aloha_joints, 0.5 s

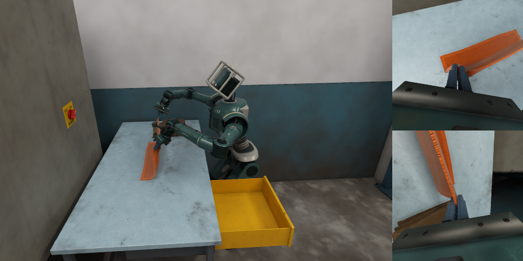R joints 98 52 -82 108 -104 85 -35, 528 -226 1008, 47 1 -88, 88 1 47, 3. L joints 93 64 -80 109 88 -66 9, 525 236 1005, 49 -33 -81, -59 -81 -3, 5. Torso joints 325. Base. Camera 448 1542 1686, -11 -91 -41, -99 13 -1
[1.624, 1.117, -1.397, 1.900, 1.533, -1.157, 0.163, 0.05, 1.703, 0.913, -1.438, 1.884, -1.818, 1.486, -0.613, 0.03, 0.325, 0.000, 0.000, 0.000]

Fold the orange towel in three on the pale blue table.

[1.553, 1.215, -1.430, 2.049, 1.560, -1.178, 0.155, 0.00, 1.635, 1.011, -1.488, 2.090, -1.830, 1.479, -0.496, 0.01, 0.327, 0.000, 0.000, 0.000]
